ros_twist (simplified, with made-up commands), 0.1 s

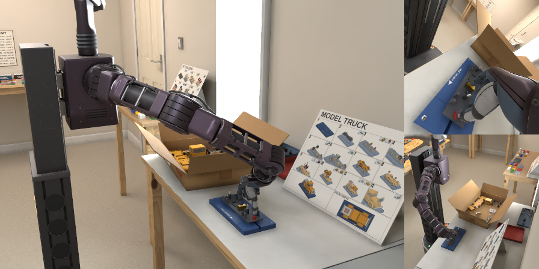R 390 -427 45, 1 2 -100, 1 100 2, 40, tips 12 3 104, 13 74 105, 5 37 62, -8 34 55, -18 33 50. Base. Camera -168 -1348 575, 40 88 -28, 91 -42 -1

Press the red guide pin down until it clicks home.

twist: {linear: {x: 0.000, y: -0.004, z: 0.015}, angular: {x: 0.00, y: 0.00, z: 0.00}}
gripper: {position: 0.025}
thumb: {thumb_x: 0.000, thumb_y: 0.000, thumb_z: 0.000}
index: {index_x: 0.000, index_y: 0.000, index_z: 0.000}
middle: {middle_x: 0.000, middle_y: 0.000, middle_z: 0.000}
ring: {ring_x: 0.000, ring_y: 0.000, ring_z: 0.000}
little: {little_x: 0.000, little_y: 0.000, little_z: 0.000}
cmd_vel: {linear: {x: 0.000, y: 0.000}, angular: {z: 0.00}}
